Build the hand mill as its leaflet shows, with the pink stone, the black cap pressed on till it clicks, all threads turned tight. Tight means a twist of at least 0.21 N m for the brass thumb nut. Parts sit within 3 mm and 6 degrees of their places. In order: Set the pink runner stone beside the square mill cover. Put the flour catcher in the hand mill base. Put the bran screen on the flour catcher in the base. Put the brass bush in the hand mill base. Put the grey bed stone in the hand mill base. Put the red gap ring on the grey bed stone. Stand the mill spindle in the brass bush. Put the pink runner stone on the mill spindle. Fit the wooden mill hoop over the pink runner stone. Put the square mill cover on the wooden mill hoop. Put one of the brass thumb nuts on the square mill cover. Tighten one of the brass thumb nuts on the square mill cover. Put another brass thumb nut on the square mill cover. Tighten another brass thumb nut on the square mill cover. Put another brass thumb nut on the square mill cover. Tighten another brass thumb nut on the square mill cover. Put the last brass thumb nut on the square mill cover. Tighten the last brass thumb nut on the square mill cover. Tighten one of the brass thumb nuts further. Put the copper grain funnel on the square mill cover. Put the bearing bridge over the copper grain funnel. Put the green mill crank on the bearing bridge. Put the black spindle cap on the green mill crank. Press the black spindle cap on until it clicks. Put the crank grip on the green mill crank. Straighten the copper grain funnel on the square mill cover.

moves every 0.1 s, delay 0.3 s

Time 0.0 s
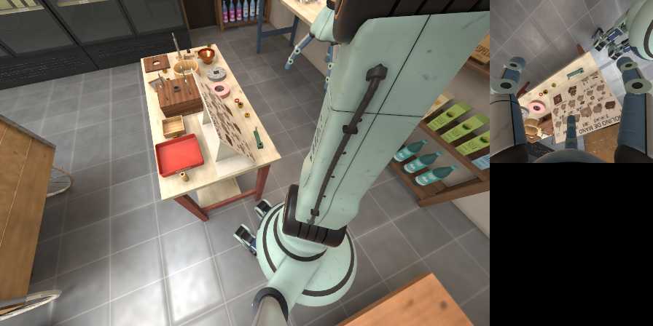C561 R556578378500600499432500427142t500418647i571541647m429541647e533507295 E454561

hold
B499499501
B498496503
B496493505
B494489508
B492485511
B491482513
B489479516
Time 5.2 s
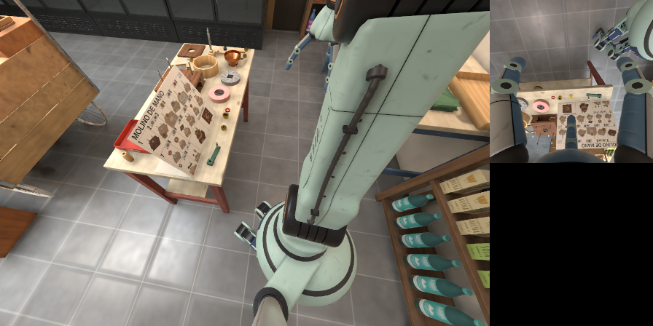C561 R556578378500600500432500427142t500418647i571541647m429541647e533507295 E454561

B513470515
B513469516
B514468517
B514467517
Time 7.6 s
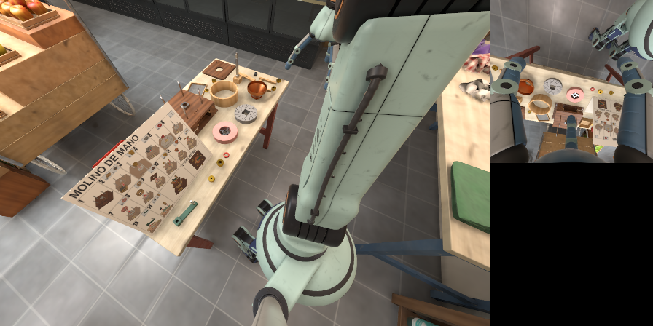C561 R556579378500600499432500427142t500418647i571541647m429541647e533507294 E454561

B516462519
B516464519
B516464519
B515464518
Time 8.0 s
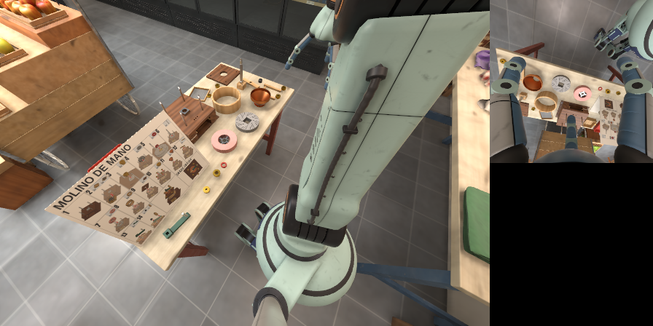C561 R556578378500600500432500427142t500418647i571541647m429541647e533507295 E454561

B514466517
B514467517
B514468516
B514469515
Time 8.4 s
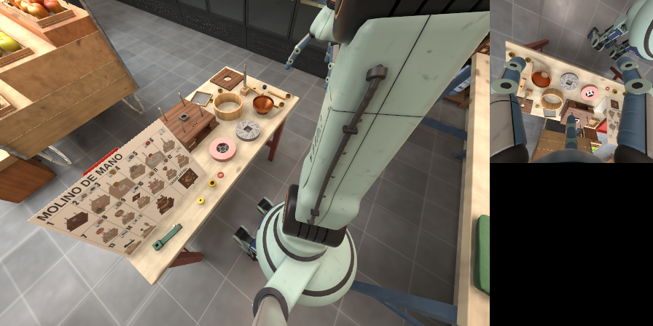C561 R556578378500600499432500427142t500418647i571541647m429541647e533507294 E454561

B513470515
B512472515
B511474514
B511475513
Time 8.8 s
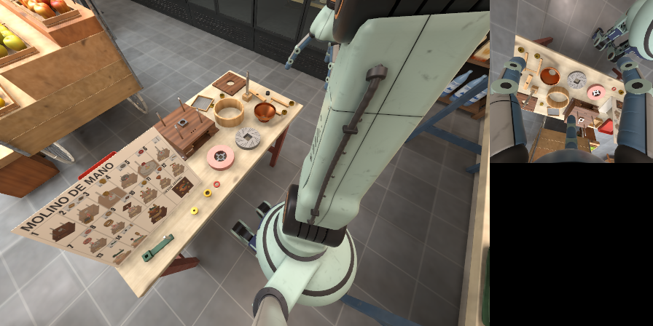C561 R556578378500600500432500427142t500418647i571541647m429541647e533507295 E454561

B510476512
B510477511
B509479511
B508481510
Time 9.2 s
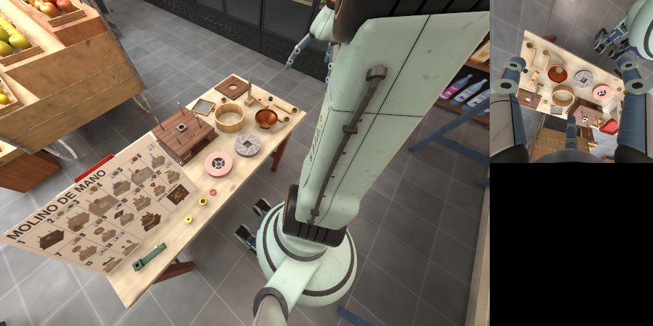C561 R556578378500600500432500427142t500418647i571541647m429541647e533507295 E454561

B507483509
B507484508
B506486507
B505487506
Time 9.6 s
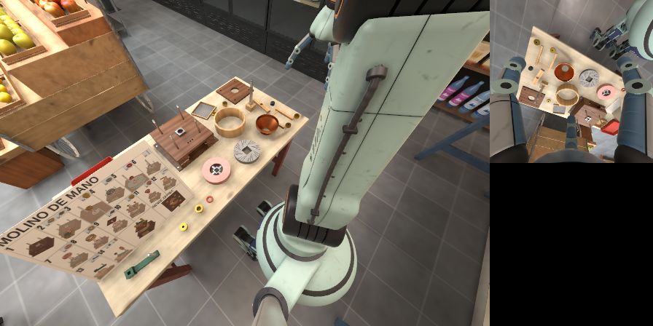C561 R556579378500600499432499427142t500418647i571541647m429541647e533507294 E454561

B504489505
B504491505
B503493504
B502495503
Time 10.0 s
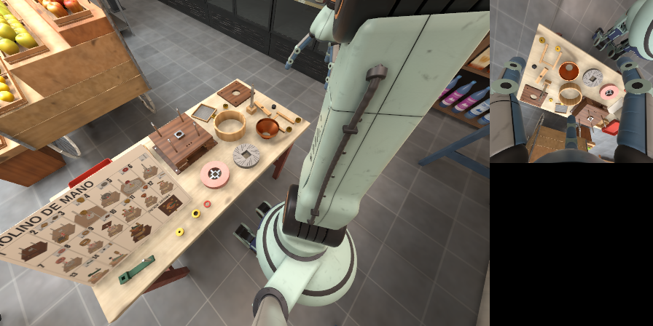C561 R556578378500600499432500427142t500418647i571541647m429541647e533507295 E454561

hold
B501499500
hold
hold
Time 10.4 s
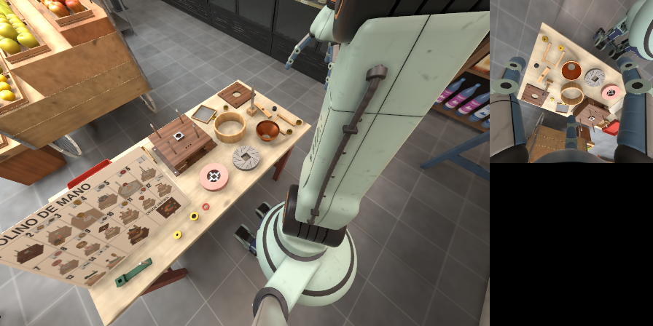C561 R556578378500600499432499427142t500418647i571541647m429541647e533507294 E454561

hold
hold
hold
hold
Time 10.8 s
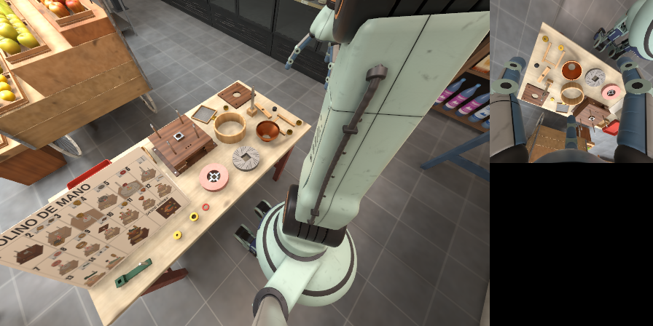C561 R556578378500600499432500427142t500418647i571541647m429541647e533507294 E454561

E507497
E528488
E560474
E593460
E616450
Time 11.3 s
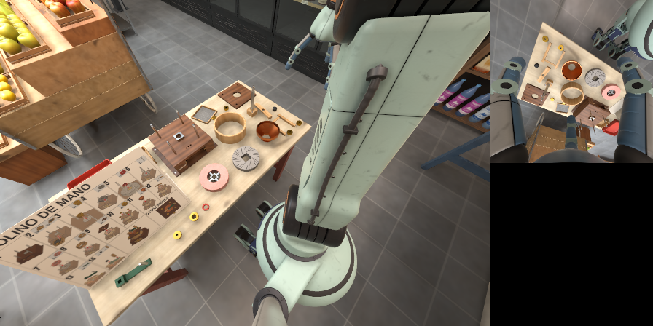C561 R557578378500600499432500427142t500418647i571541647m429541647e534507294 E454561

E625446
E617450
E592460
E556476
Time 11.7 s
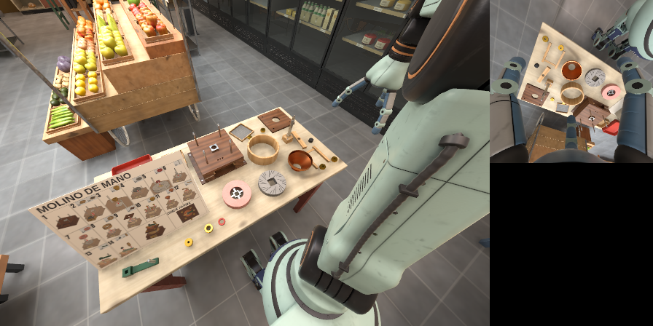C553 R601581351500600500412500453142t500418647i571541647m429541647e551509279 E473553

hold
hold
hold
hold
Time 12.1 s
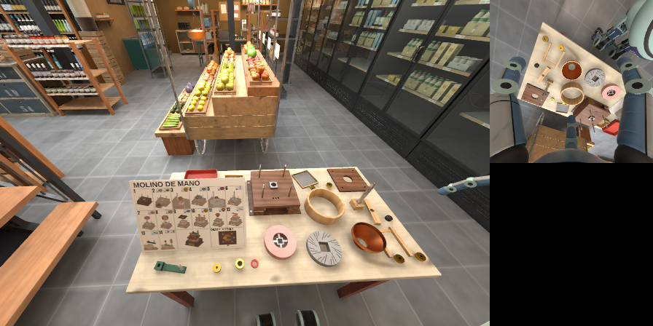C542 R641584297500600500400500495142t500418647i571541647m429541647e567513253 E498542

hold
hold
R491508504500499500500t500505500i495497500m505497500
R481517509501497499500t500512500i490494500m510494500
R471524513502495498500i490494500m510494500
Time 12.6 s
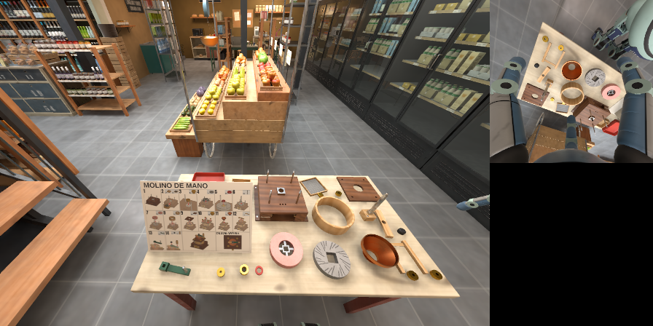C541 R644585292500600500400500498142t500418647i571541647m429541647e567513251 E500541

R464528515502493498500t500509499i491495499m509495499
R460530515502492498500t500506500i491495500m509495500
R458531515503491497500t500506500i490495500m510495500
R458530514503491497500t500506500i490494500m510494500
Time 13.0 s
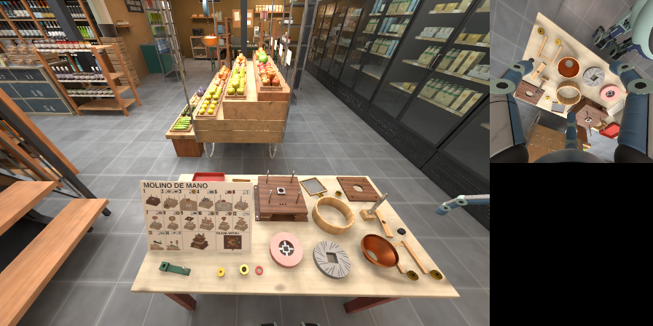C541 R634593296501600501400502493124t500429647i561535647m439535647e563512249 E500541

R457529514503491497500t500507500i490494500m510494500
R456529513503490497500t500507500i490494500m510494500
R456528512503490496500t500508500i490494500m510494500
R456528511503490496500t500508500i491495500m509495500
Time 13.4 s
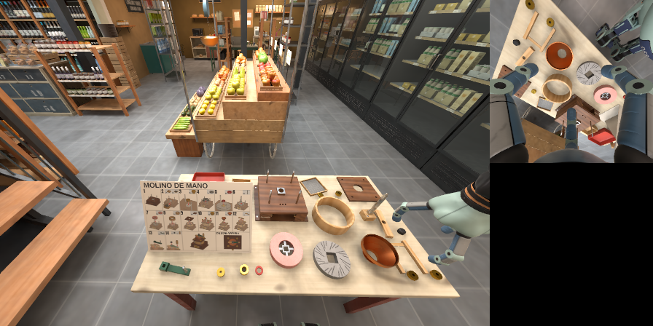C541 R616606302506600505402507479102t500437647i549529647m451529647e555511243 E500541

R454528511503489497500t500509500i496498500m504498500
R454527509502490497500t500509500i497498500m503498500
R455527508502490496500t500510500
R454527506502490496500t500507499i488493497m512493497
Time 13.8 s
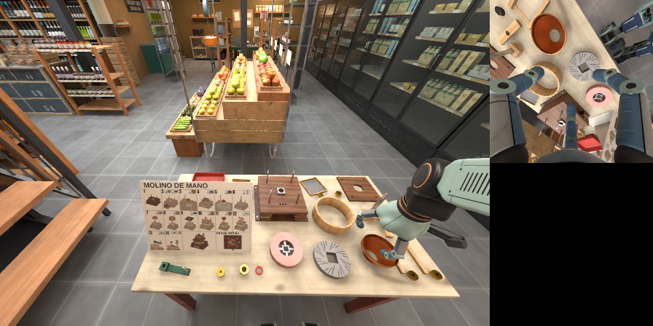C541 R596619307511599510407514465079t500447647i538522647m462522647e552510238 E500541

R453527505502490497500t500504500i499500500m501500500
R453528504502491497500
R453528503502491497500i505503501m495503501
R454528502501491497500
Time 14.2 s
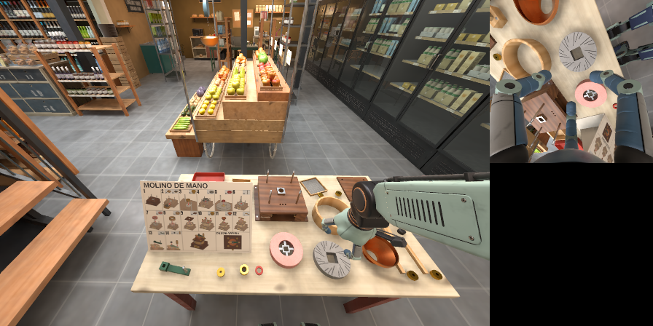C541 R576631310516598515415521452062t500457646i532519646m468518646e555510237 E500541

R453529500501491496500
R454529499501492496500
R454530498501493497500
R458530497501494498500
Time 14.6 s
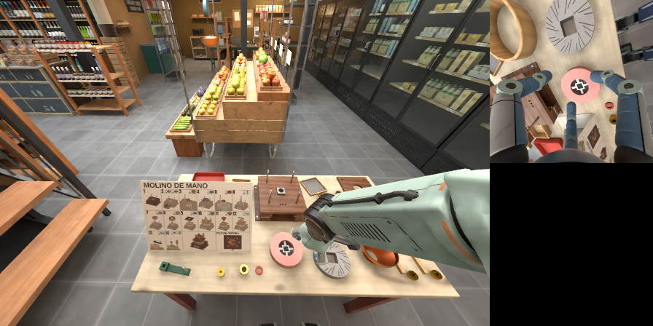C541 R556643311520596519424527441067t500458647i536521647m464521647e556512247 E500541

R463530497501495499500
R475526498500497499500
R487521499
R496513500
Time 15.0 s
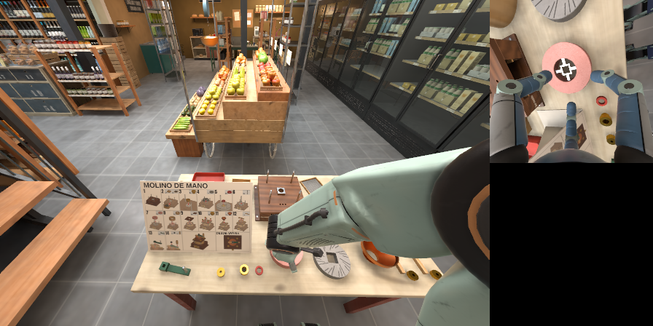C541 R537655309523595522432532434068t500458647i536521647m464521647e547517262 E500541

R499504500
hold
hold
hold
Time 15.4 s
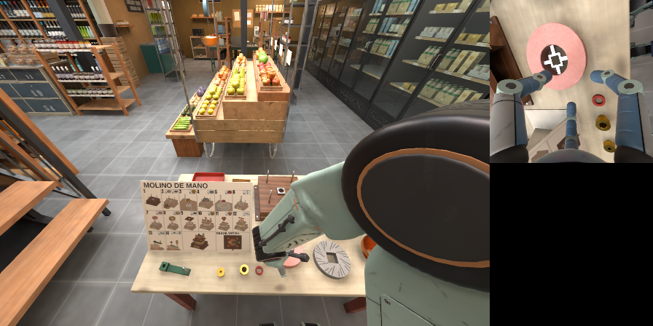C541 R532663308523595522433532433068t500458647i536521647m464521647e539522271 E500541

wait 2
R501509499
R501518499
R501523499
R500524499
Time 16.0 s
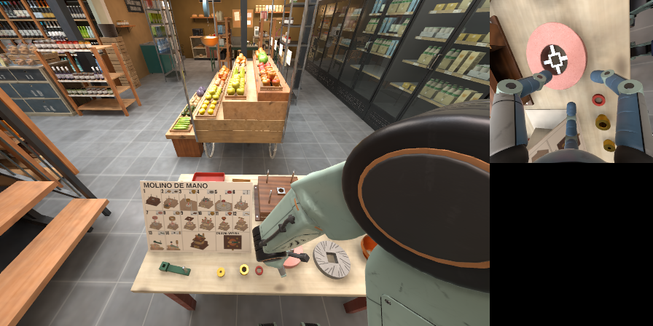C541 R532663308523595523433532433068t500458647i536521647m464521647e539522272 E500541

R500520499
R500514500
R500507500
R500503500501500500500
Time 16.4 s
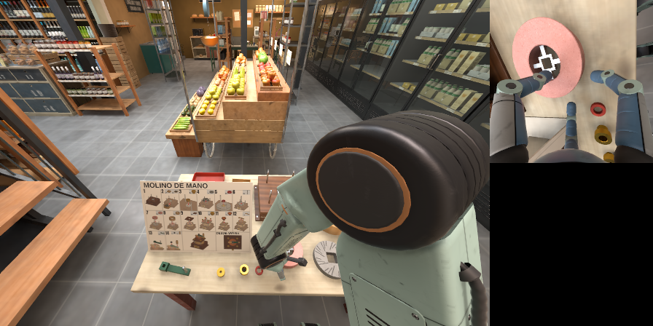C541 R532672307523595522433532433068t500458647i536521647m464521647e534528280 E500541

R501503501
Ri500502501m500502501
hold
Rt500505500i496499501m504500501
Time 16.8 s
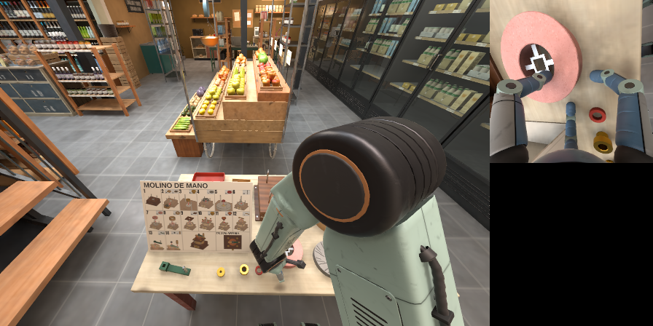C541 R532675307523595523433532433067t500458647i536519646m464519646e532531283 E500541

Rm504499501
Rt500501500
Rt500499500i496499501m505499501
Ri496499500m505499500
Ri496499500m505499500
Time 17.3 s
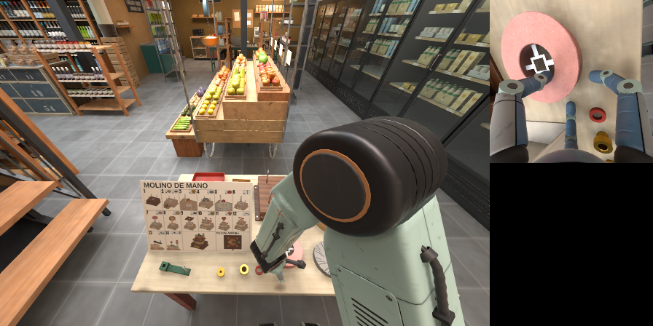C541 R532675307522595523433532433064t500460647i535519646m465519646e533530282 E500541

Ri495499500m505499500
Rm505499501
Ri496500501
Ri496500501m504499501
Ri496499501m505499500
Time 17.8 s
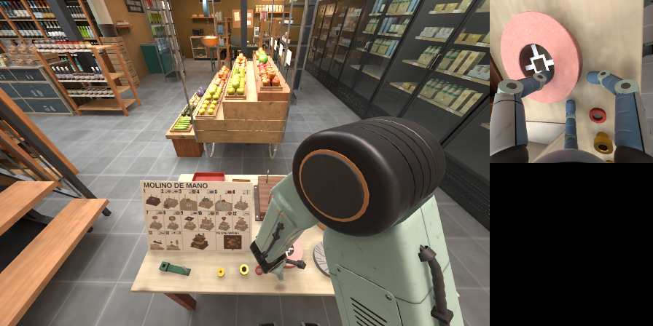C541 R532675307522595523433532433059t500458647i531516646m469517646e533531283 E500541

Ri496499501m505499500
Ri496499501m505498500
Ri495499500m505498500
Ri495499500m505498500
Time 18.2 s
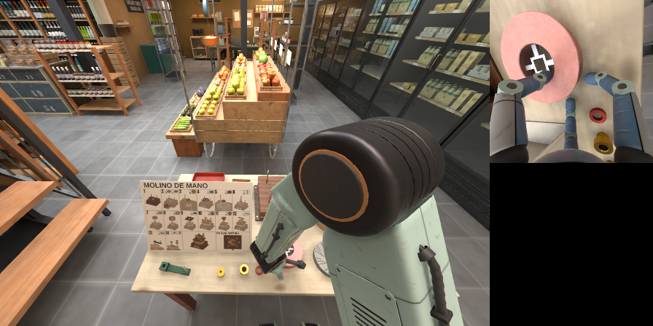C541 R532675308523595523433532433054t500458647i528515646m472514647e532531283 E500541

Ri495499500m505498500
Ri496499500m505498500
Ri496498500m505498500
Ri496498500m505498500
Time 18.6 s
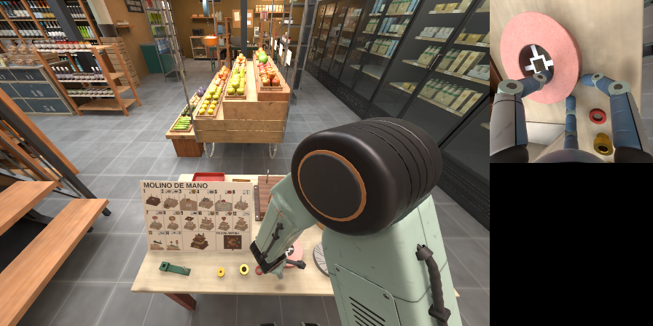C541 R532676307523595523433532433046t500458647i523512646m478512647e532531283 E500541

Ri496498500m504498500
Ri496498500m504497500
Ri496498500m504497500
Rt500501500i499500500m501499500
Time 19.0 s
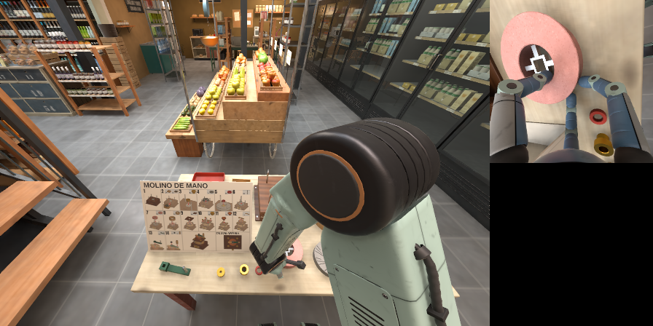C541 R532676308523594523433533433039t500458647i519510646m483510647e532531283 E500541

Rt500515497i485491492m515491491
Rt500528491i472484479m529483477
Rt500537484i464478467m536478465
Ri471479471m529479470
Rt500535485i473479473m527479472
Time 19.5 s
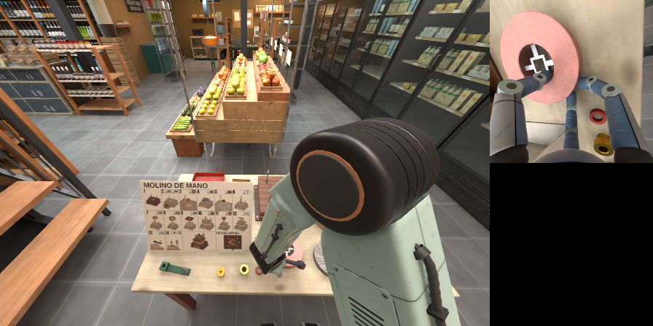C541 R532676307523594523433533433033t500458647i514510646m487508647e532531283 E500541

Ri474479474
hold
hold
R500496501
